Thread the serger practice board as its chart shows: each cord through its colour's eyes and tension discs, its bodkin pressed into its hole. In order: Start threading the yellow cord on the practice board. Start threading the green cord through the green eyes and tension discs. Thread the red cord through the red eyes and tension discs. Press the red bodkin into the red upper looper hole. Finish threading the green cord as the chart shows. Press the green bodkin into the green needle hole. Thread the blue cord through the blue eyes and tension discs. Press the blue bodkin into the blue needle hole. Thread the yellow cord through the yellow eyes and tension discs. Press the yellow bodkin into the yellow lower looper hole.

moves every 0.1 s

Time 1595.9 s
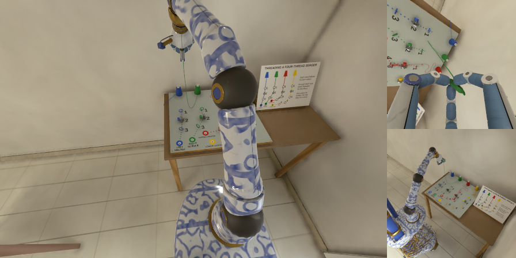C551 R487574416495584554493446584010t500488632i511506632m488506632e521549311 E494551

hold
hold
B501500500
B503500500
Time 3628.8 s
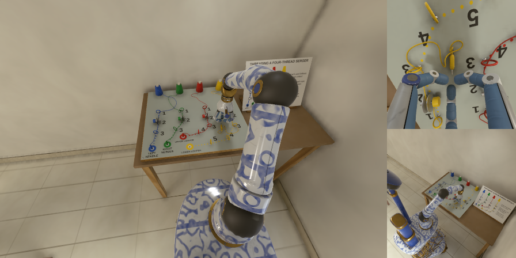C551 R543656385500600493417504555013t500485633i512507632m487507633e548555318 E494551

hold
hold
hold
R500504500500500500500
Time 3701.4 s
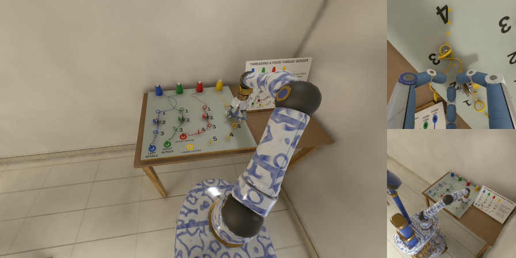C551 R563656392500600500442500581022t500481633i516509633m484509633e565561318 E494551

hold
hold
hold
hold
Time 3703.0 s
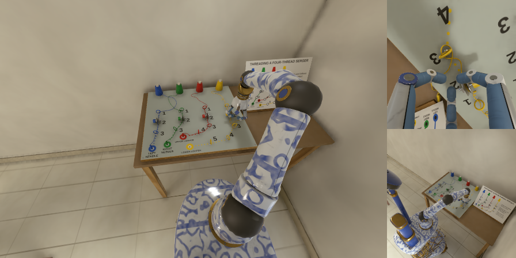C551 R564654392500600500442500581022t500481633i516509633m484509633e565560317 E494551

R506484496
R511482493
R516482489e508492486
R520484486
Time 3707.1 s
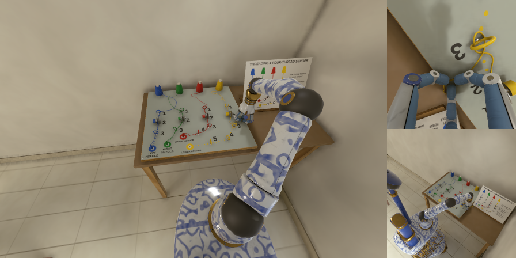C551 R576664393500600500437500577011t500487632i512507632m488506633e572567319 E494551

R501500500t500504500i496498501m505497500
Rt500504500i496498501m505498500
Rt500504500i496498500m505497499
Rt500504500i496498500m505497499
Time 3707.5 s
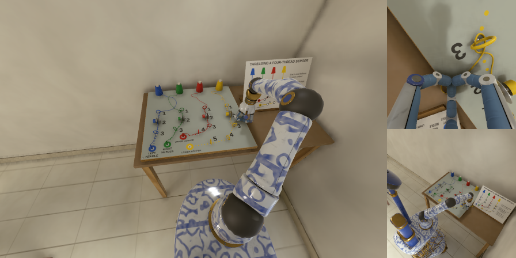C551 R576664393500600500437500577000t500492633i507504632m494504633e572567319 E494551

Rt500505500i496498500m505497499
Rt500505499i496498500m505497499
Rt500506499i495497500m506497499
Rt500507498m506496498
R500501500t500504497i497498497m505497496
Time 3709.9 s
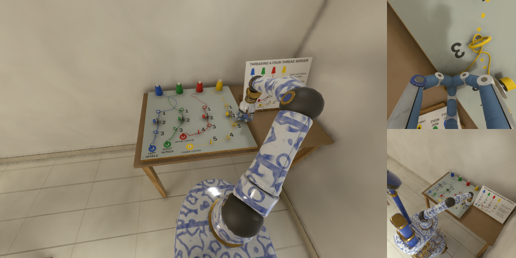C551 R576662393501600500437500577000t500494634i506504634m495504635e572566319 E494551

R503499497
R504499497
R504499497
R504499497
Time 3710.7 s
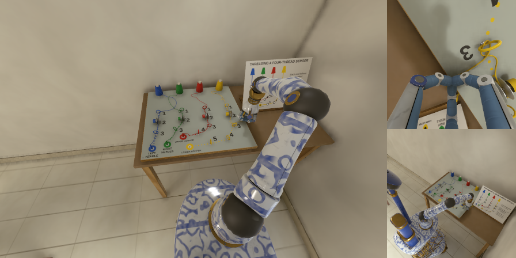C551 R580661390500600500437500577000t500494634i506504634m495504635e573565317 E494551

R504499497
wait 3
R500500500
hold
hold
R502500500
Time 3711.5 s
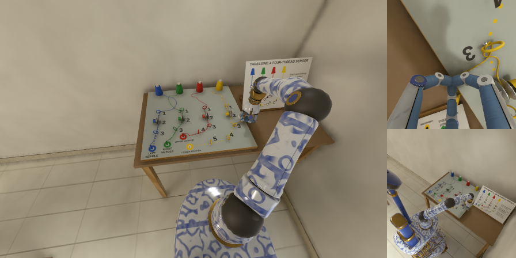C551 R580661390501600500437500577000t500494634i506504634m495504635e573565316 E494551

R503500499
R504500499
R504500499
R504500499
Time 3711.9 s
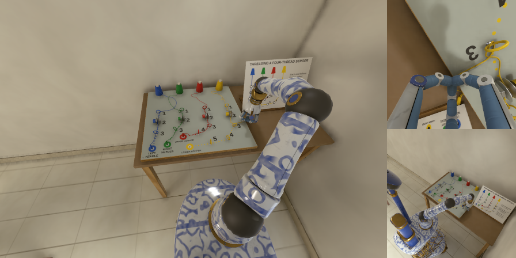C551 R582661389501600500437500577000t500494634i506504634m495504635e574565316 E494551

R504500499
R505500499
R505500499
R504500499
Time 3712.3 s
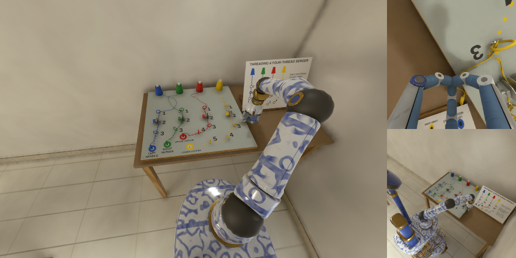C551 R584661389500600500437500577000t500494634i506504634m495504635e575565315 E494551

R504500499
R504500499
R504500499
R504500499
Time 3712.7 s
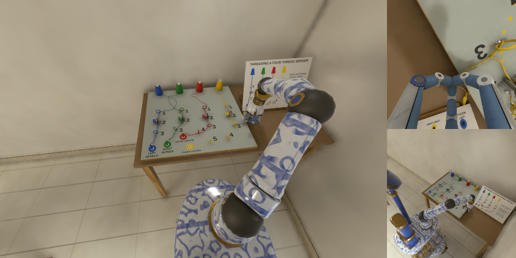C551 R586661388500600500437500577000t500494634i506504634m495504635e575565315 E494551

R504500498
R505500498
R505500498
R504500499
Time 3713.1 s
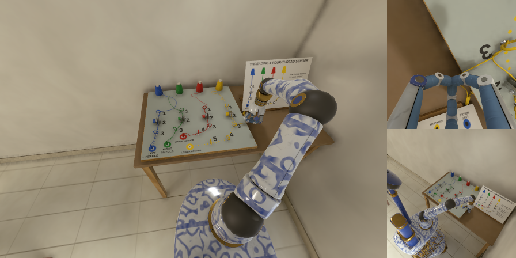C551 R588661388500600500437500577000t500494634i506504634m495504635e576565314 E494551

R503500499
R504501498
R504501498
R504500498
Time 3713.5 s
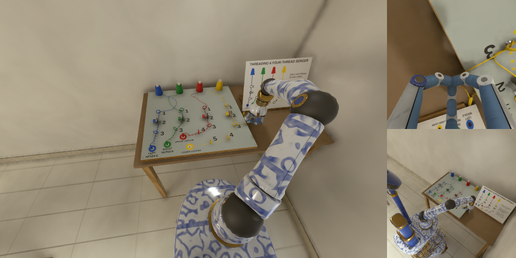C551 R589662387500600500437500577000t500494634i506504634m495504635e577566314 E494551

R504500498
R504501498
R504501498
R504501498
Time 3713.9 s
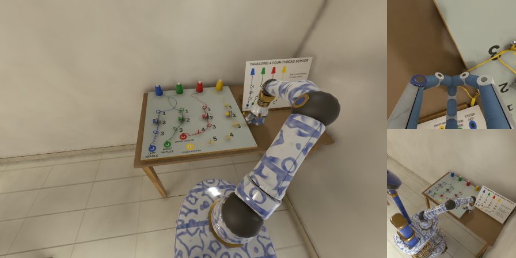C551 R591662386500600500437500577000t500494634i506504634m495504635e578566313 E494551

R504500498
R504501497
R504501497
R503501498
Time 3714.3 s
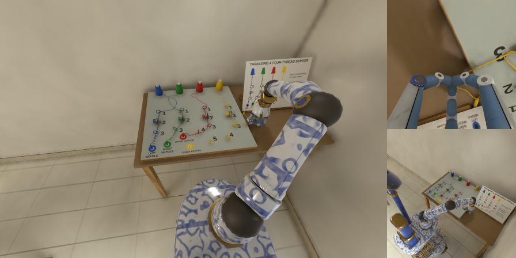C551 R593662385500600500437500577000t500494634i506504634m495504635e578566313 E494551

R503501498
R504501497
R504501497
R504501497
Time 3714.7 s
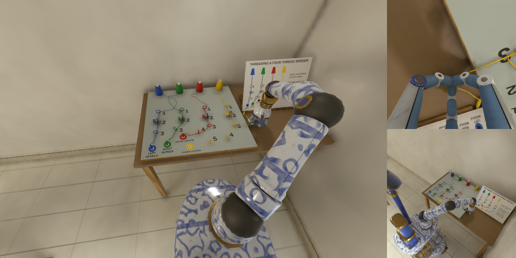C551 R594663384500600500437500577000t500494634i506504634m495504635e579566312 E494551

R503501498
R504500498
R504500498
R503501498
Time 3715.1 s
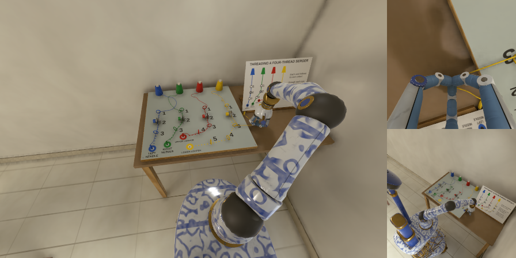C551 R596663383500600500437500577000t500494634i506504634m495504635e580566311 E494551

R502501498
hold
hold
hold
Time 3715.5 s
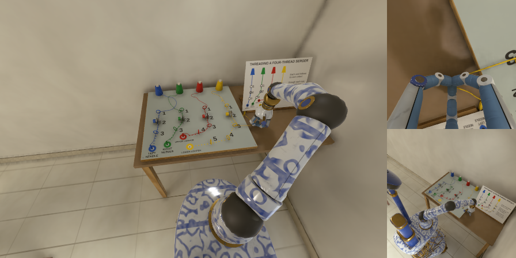C551 R596664382500600500437500577000t500494634i506504634m495504635e580565311 E494551

hold
hold
hold
hold
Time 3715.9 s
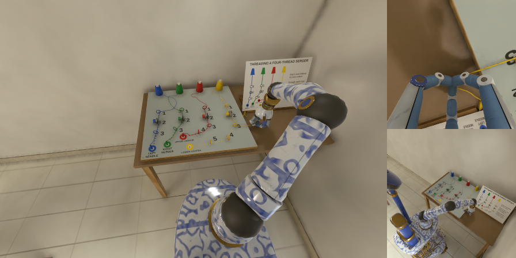C551 R596664382500600500437500577000t500494634i506504634m495504635e580565311 E494551

hold
hold
hold
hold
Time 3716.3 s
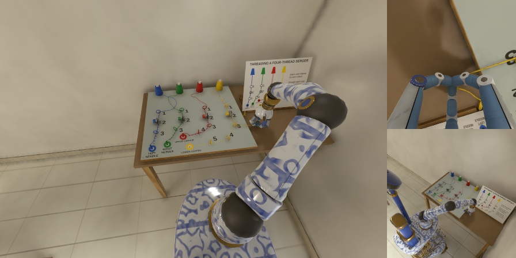C551 R596664382500600500437500577000t500494634i506504634m495504635e580565311 E494551

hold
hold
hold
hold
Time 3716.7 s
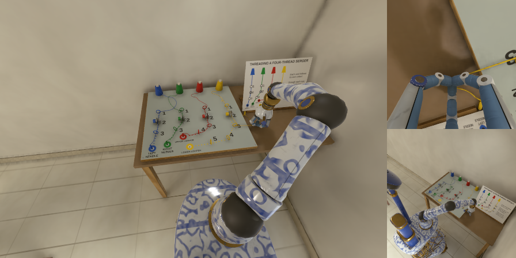C551 R596664382500600500437500577000t500494634i506504634m495504635e580565311 E494551

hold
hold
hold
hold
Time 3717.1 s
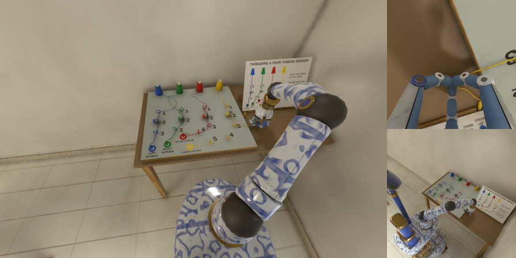C551 R596664382500600500437500577000t500494634i506504634m495504635e580565311 E494551

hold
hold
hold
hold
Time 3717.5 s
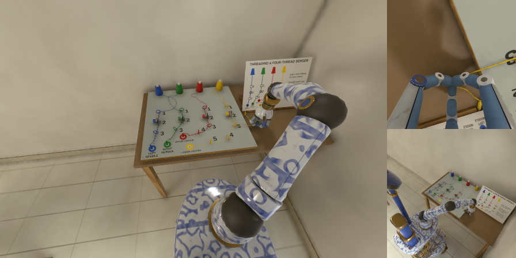C551 R596664382500600500437500577000t500494634i506504634m495504635e580565311 E494551

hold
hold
R502500499
R503500498
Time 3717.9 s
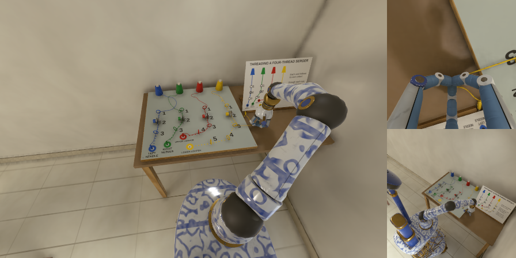C551 R596664382500600500437500577000t500494634i506504634m495504635e580565311 E494551

R503500498
R503499498
R503499498
R503499498
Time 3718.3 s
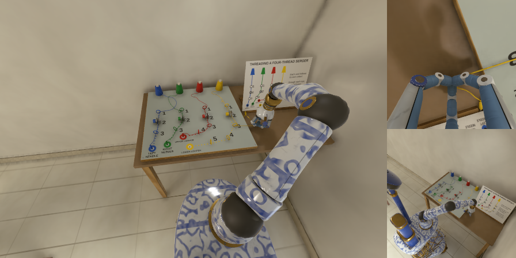C551 R597663381500600500437500577000t500494634i506504634m495504635e581565310 E494551

R503500498
R503500498
R504500498
R504499498
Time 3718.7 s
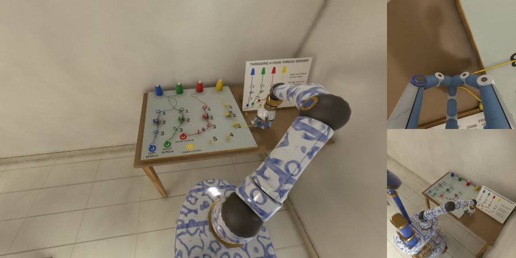C551 R598663381500600500437500577000t500495634i506504634m495505635e581565310 E494551

R504499497
R505500497
R505500498
R506499498
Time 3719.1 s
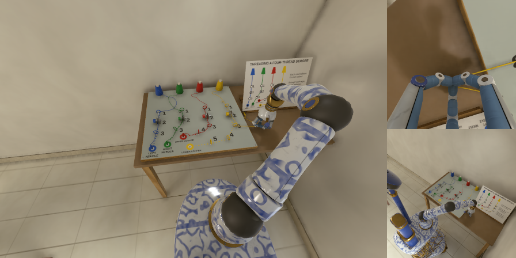C551 R599663380500600500437500577000t500495634i507505634m496506635e581565309 E494551

R506499497
R506500497
R507500498
R508500498m507492494
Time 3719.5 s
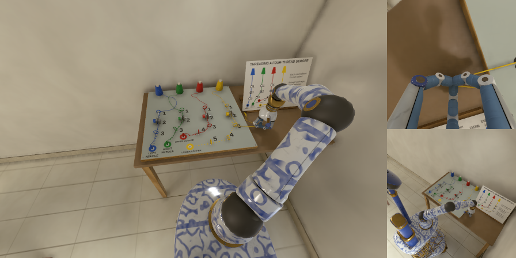C551 R600663379500600500436500577000t500495634i507505634m496506635e582565309 E494551

R507499497
R502499498
R502500498
R503500498
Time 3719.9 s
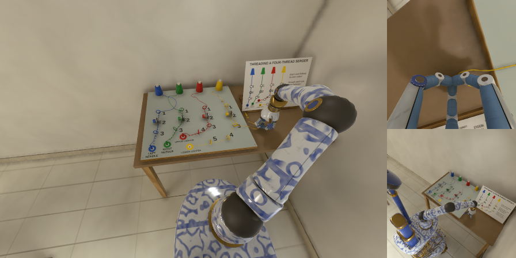C551 R602663378500600500437500577000t500494634i507504634m495505635e582565308 E494551

R502500498t500503497i494497497m504496496
R502499498
R503500498i495497497m503496496
R503500498
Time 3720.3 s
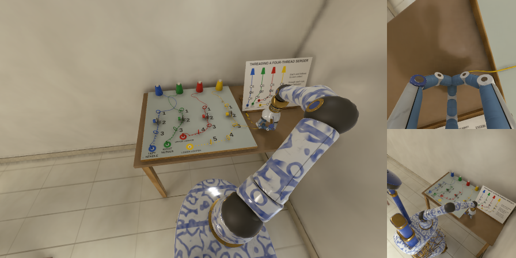C551 R604663377500600500437500577000t500493634i507504634m494504635e583564307 E494551

R502500498i495498497m504497496
R502499497
R503499497
R503500498
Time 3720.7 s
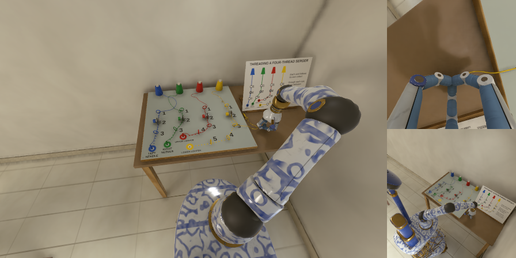C551 R605663376500600500437500577000t500493634i507504634m494505635e583564306 E494551

R503500498
R502500498t500503497
R502500498
R503500498i495498497
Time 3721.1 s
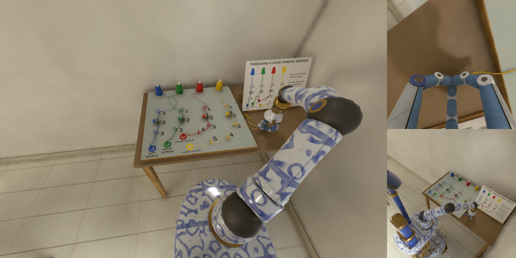C551 R606663375500600500437500577000t500493634i507503634m494504635e584564306 E494551

R503500498
R502500498
Ri495499497m504497496
hold
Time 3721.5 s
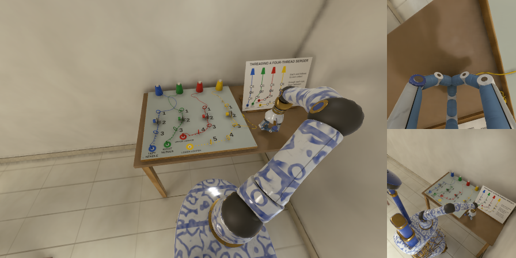C551 R607663374500600500437500577000t500493634i507503634m494504634e584564305 E494551

hold
hold
hold
hold
